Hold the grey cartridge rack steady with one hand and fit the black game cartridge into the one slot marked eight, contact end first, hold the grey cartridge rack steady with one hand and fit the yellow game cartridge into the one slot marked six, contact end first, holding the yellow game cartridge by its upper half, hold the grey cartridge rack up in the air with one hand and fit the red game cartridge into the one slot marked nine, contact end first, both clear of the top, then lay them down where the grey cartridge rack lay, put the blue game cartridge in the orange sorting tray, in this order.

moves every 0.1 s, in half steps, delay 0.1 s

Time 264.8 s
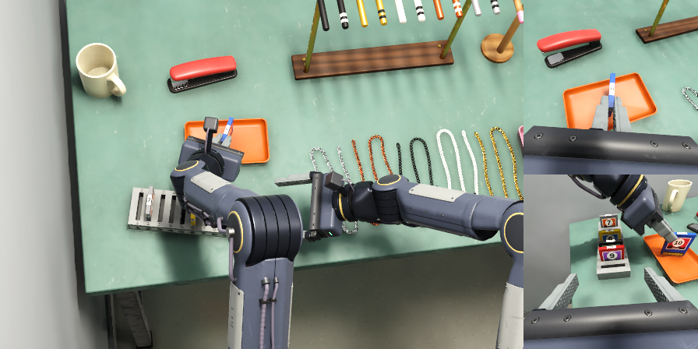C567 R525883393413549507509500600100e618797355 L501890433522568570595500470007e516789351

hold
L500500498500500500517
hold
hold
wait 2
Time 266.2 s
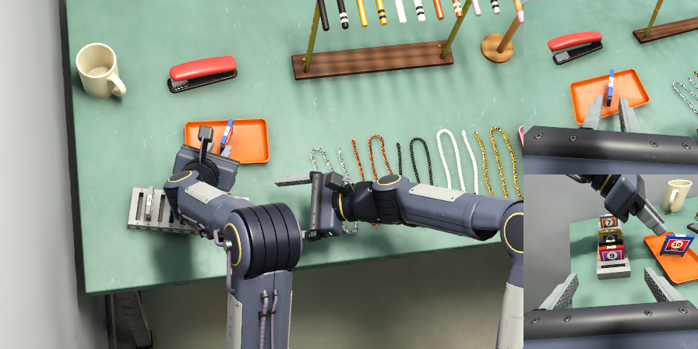C567 R525883393413549507508500600100e618797355 L499883426523568570595500469024e515782344

L492422471
L497436482e501466454
L499456488
L500472492
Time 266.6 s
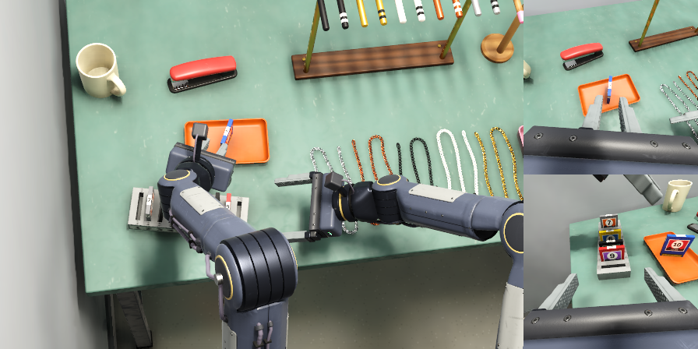C567 R525883393413549507508500600100e618797355 L497866419522568570595500470024e512771331

L498486496
hold
hold
hold
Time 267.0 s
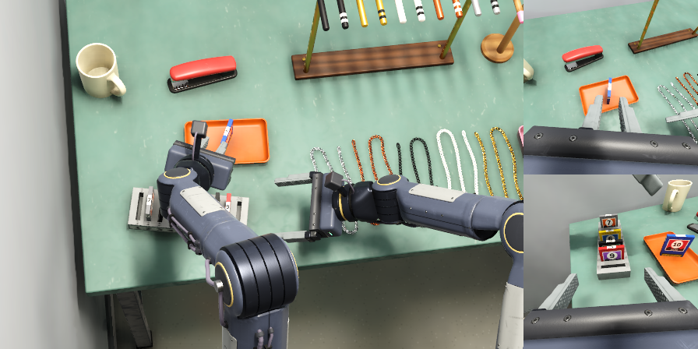C567 R525883393413549507509500600100e618797355 L497864419522568570595500470024e512770328

hold
hold
hold
hold
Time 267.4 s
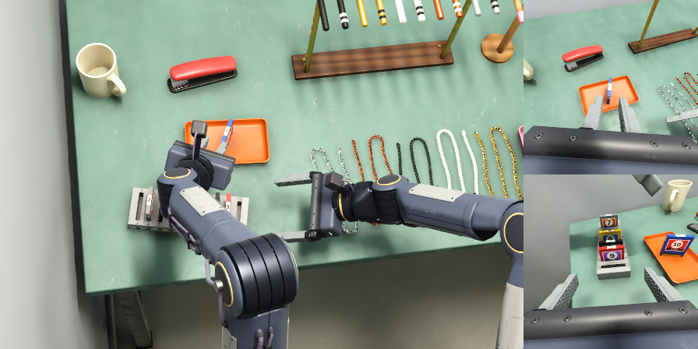C567 R525883393413549507509500600100e618797355 L497864419522568570595500470024e512770328

hold
hold
hold
hold
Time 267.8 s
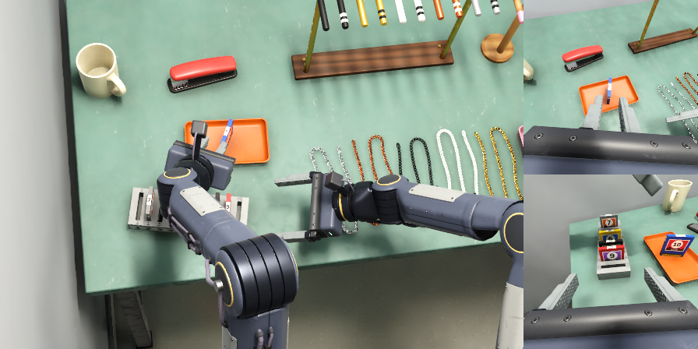C567 R525883393413549507509500600100e618797355 L497864419522568570595500470024e512770328

done
